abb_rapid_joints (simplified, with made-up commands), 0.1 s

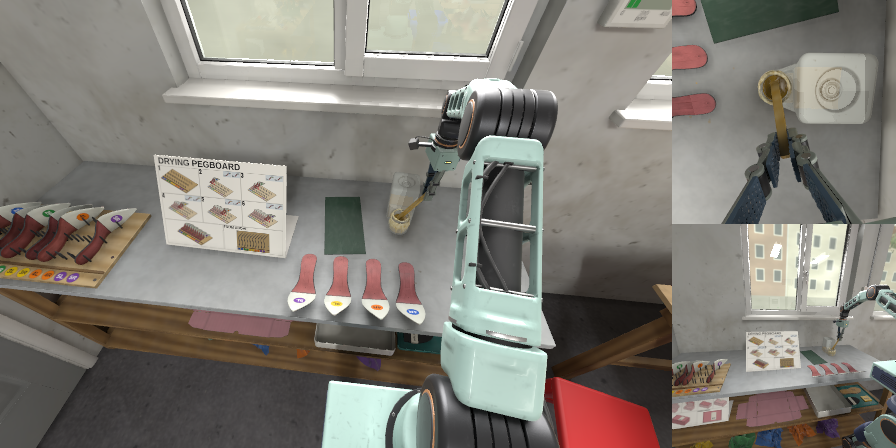R joints 6 56 -2 61 3 63 72, 672 -82 172, 1 1 -100, 99 15 1, 13. Torso joints 408. Base. Head 6 49. Camera -2 143 761, 66 7 -75, 10 -99 0
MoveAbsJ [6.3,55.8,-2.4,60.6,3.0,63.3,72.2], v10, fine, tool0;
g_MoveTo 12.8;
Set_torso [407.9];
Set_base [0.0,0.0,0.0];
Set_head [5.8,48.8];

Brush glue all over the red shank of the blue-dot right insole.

MoveAbsJ [1.4,53.4,-5.5,63.1,-0.3,62.3,76.7], v200, fine, tool0;
g_MoveTo 9.1;
Set_base [0.0,0.1,0.0];
Set_head [5.6,48.7];
